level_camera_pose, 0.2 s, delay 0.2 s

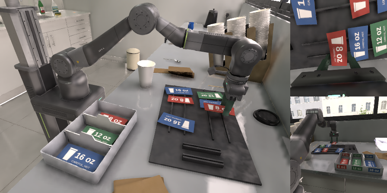R 333 387 525, 0 100 0, 26 0 96, 55. Base. Camera 448, 2 55 83, 100 -4 0
R583597381500600500526500596055 B500500500

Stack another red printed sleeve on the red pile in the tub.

R563588379500600500529500596053
